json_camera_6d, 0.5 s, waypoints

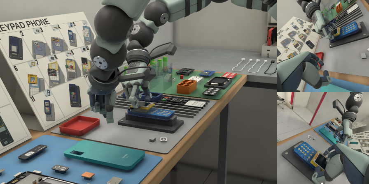R 12 37 993, 21 96 19, -44 27 -86, 26, tips 13 13 91, 13 66 91, 5 37 57, -8 35 51. L -72 66 868, 2 96 28, 32 26 -91, 10, tips 14 -24 90, 15 -55 91, 5 -36 63, -8 -34 56. Base. Camera 354, -2 -96 -28
{"right": {"position": [0.012, 0.037, 0.993], "rotation": [0.870, -0.100, -0.482, -0.443, 0.268, -0.855], "gripper": 0.026, "thumb": [0.013, 0.013, 0.091], "index": [0.013, 0.066, 0.091], "middle": [0.005, 0.037, 0.057], "ring": [-0.008, 0.035, 0.051]}, "left": {"position": [-0.072, 0.066, 0.868], "rotation": [0.947, -0.113, 0.300, 0.320, 0.260, -0.911], "gripper": 0.010, "thumb": [0.014, -0.024, 0.090], "index": [0.015, -0.055, 0.091], "middle": [0.005, -0.036, 0.063], "ring": [-0.008, -0.034, 0.056]}, "base": [0.000, 0.000, 0.000]}

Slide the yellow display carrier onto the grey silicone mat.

{"right": {"position": [0.083, 0.027, 1.020], "rotation": [0.870, -0.101, -0.482, -0.443, 0.268, -0.855], "gripper": 0.011, "thumb": [0.013, 0.016, 0.090], "index": [0.014, 0.063, 0.091], "middle": [0.005, 0.037, 0.057], "ring": [-0.008, 0.035, 0.051]}, "left": {"position": [-0.071, 0.066, 0.868], "rotation": [0.947, -0.113, 0.300, 0.320, 0.260, -0.911], "gripper": 0.009, "thumb": [0.014, -0.024, 0.090], "index": [0.015, -0.056, 0.091], "middle": [0.005, -0.036, 0.063], "ring": [-0.008, -0.034, 0.056]}, "base": [0.000, 0.000, 0.000]}
